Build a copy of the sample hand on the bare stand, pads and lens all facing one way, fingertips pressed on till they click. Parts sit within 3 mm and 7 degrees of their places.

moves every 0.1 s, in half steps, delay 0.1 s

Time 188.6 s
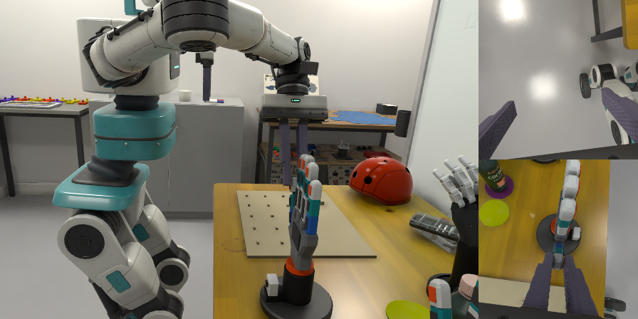C517 R531557402504590456400501492017e487485370 L470540585500600500507500400128e415505623

R500516490
R500518490
R500516490
R500516490
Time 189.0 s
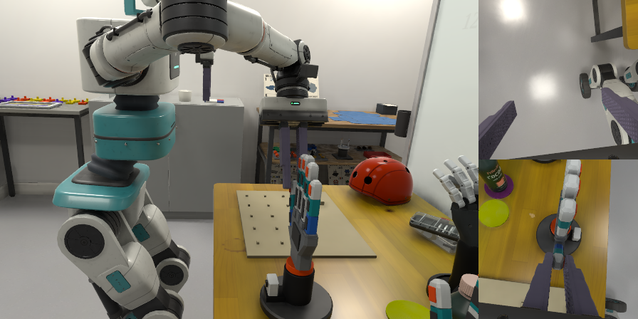C517 R531558401505589456400501492017e487486369 L470540585500600500507500400128e415505623

hold
hold
R498508494
R499502498500502503514
R499502498500500503511
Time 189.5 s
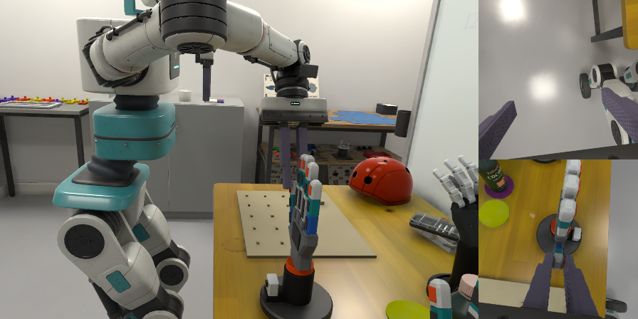C517 R531558401504589456400501492017e487486370 L470540585500600500507500400128e415505623

R499502498500500500500
hold
R500502500
R499504508501500502500
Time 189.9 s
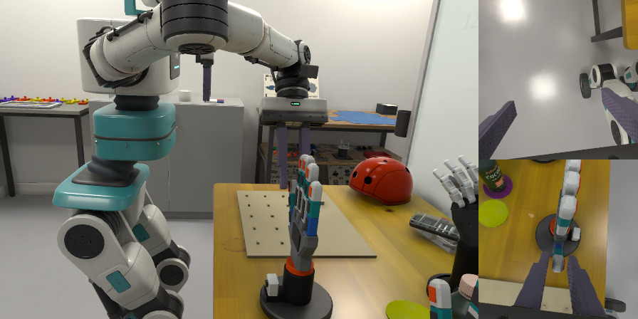C517 R531558401504590456400501492028e487486369 L470540585500600500507500400128e415505623

R499508518503500500500
R501510524503500500500
R500510526503500500500
R499510521503500500500
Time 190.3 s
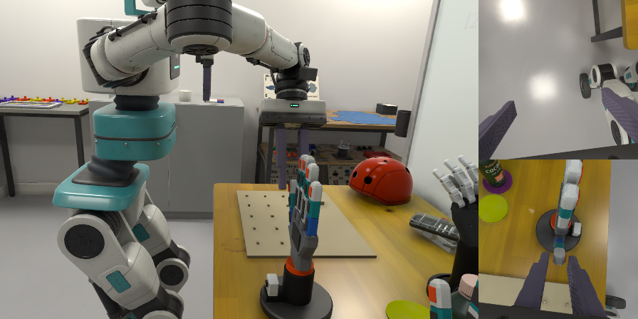C517 R531560406503590457400500493028e490486372 L470540585500600500507500400128e415505623

R498508517
R499502508503500500500
hold
hold
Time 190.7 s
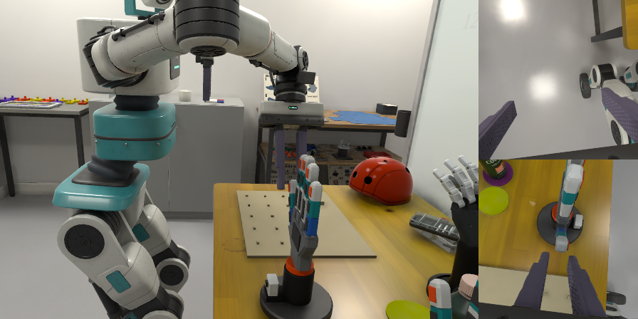C517 R531561408503591458400500493028e491486372 L470540585500600500507500400128e415505623

R500500500500500500479
hold
hold
hold
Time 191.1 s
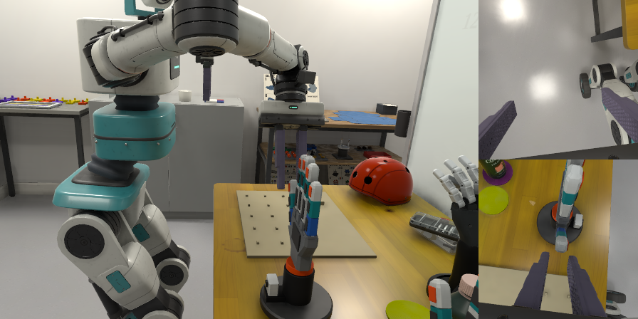C517 R531561408503591459400500493004e491486372 L470540585500600500507500400128e415505623

hold
hold
R502500499
R501498494
R500496490
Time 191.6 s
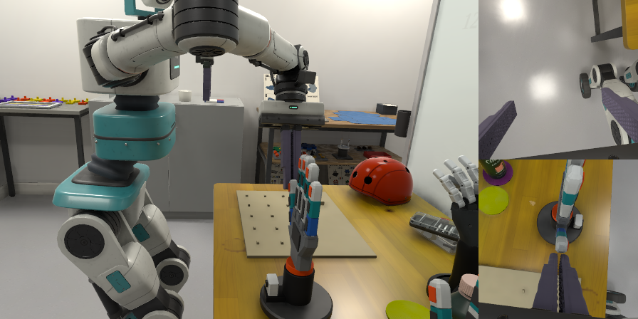C517 R531561407503591459400500493004e490486372 L470540585500600500507500400128e415505623

R501494489
R501494489
R500494487
R501496489
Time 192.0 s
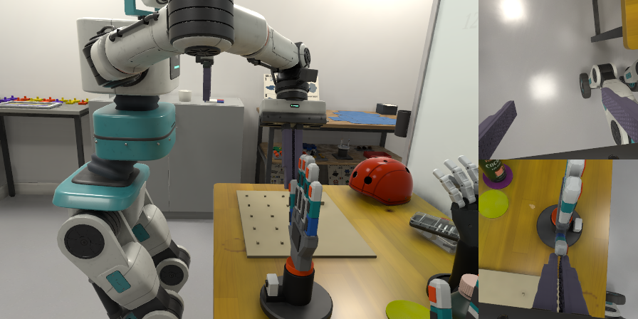C517 R531559405503591459400500493004e489486370 L470540585500600500507500400128e415505623

R500500497
R499502506
R498504507
R499502506
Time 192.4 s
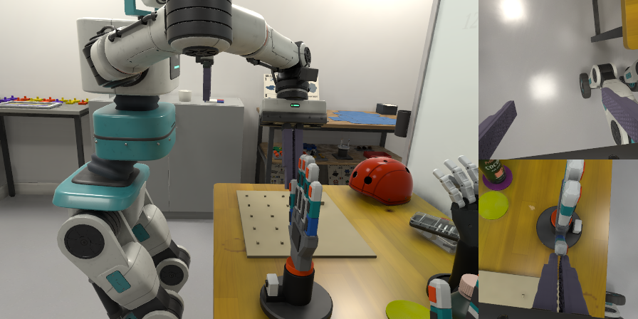C517 R531560405503591459400500493004e489487370 L470540585500600500507500400128e415505623

R500502503
R500502503
R500502503
R501502504
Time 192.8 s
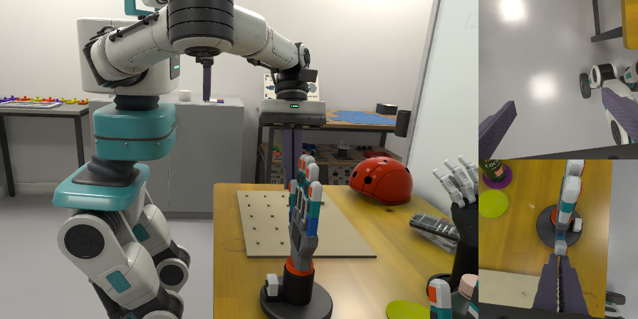C517 R531560406503591459400500493004e489487371 L470540585500600500507500400128e415505623

hold
R500502503
R500502503
R500502503
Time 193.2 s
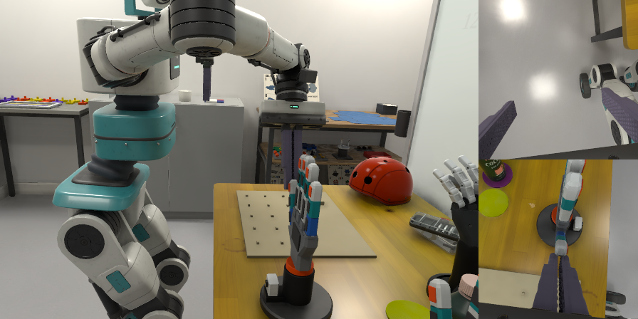C517 R531560406503591459400500493004e490487371 L470540585500600500507500400128e415505623

R500500503
hold
hold
hold
R501498504
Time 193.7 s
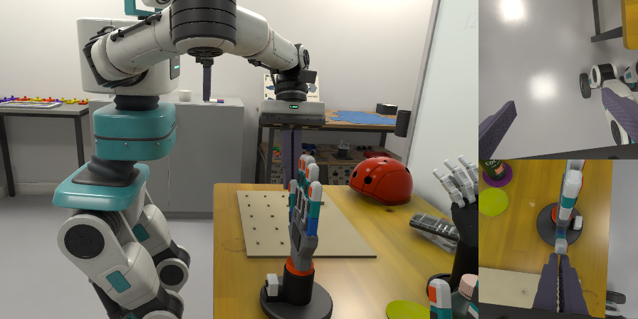C517 R531560407503591459400500493004e490487372 L470540585500600500507500400128e415505623

R500496510
R499490516
R498482520500500500504e508482514
R499472521
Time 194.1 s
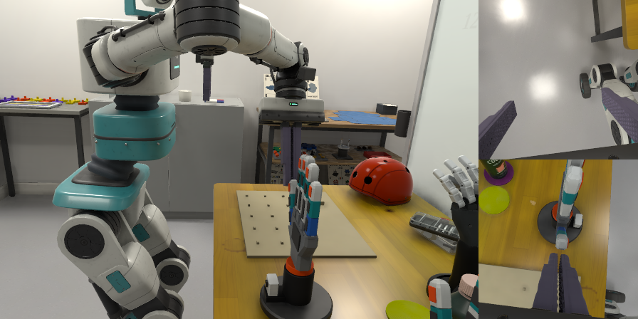C517 R531558410503591459400500493004e491485374 L470540585500600500507500400128e415505623

R496464524507500499540
R488460540530500502540
R478458557548500503540
R470464566552500505540
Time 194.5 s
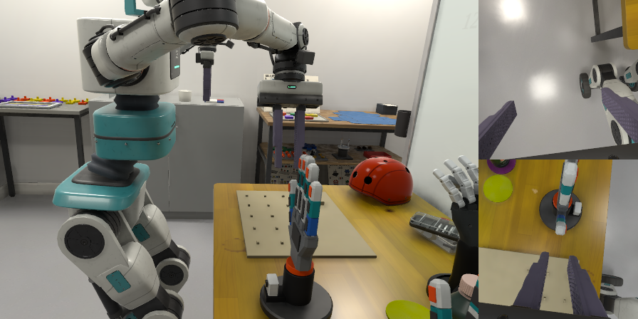C517 R528550419502597477400501493044e487483370 L470540585500600500507500400128e415505623

R467476566545500506536
R474488551528500504500
R479496532513500500500
R488500514
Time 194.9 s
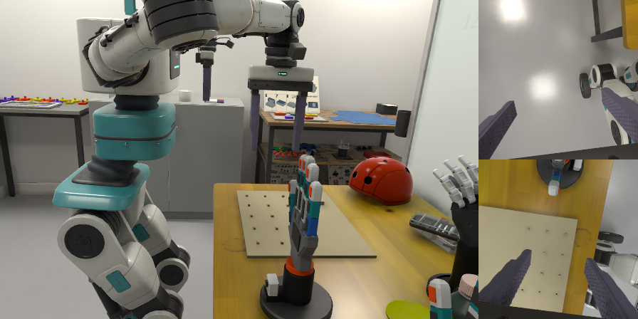C517 R522546430501600499400500492080e483485366 L470540585500600500507500400128e415505623

R496500505
R501500502501500502500
hold
hold
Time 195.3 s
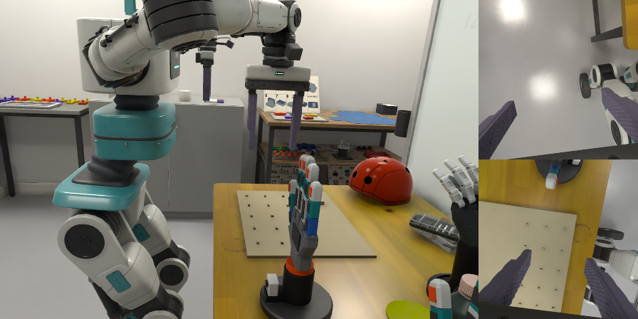C517 R522546430500600500400500492080e483485366 L470540585500600500507500400128e415505623

hold
hold
hold
hold
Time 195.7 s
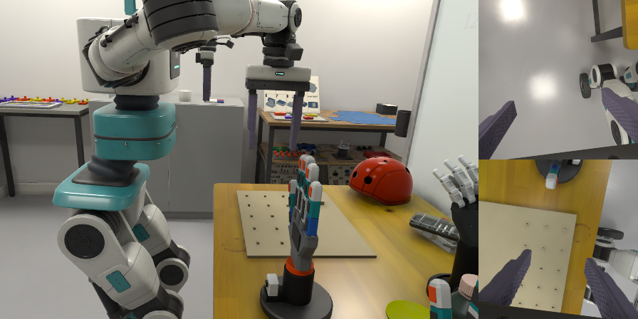C517 R522546430500600500400500492080e483485366 L470540585500600500507500400128e415505623

hold
hold
hold
hold
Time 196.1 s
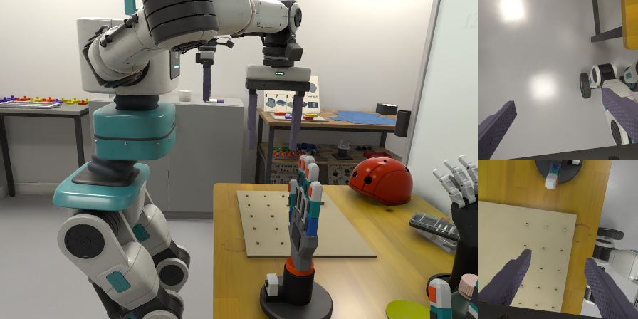C517 R522546430500600500400500492080e483485366 L470540585500600500507500400128e415505623

done
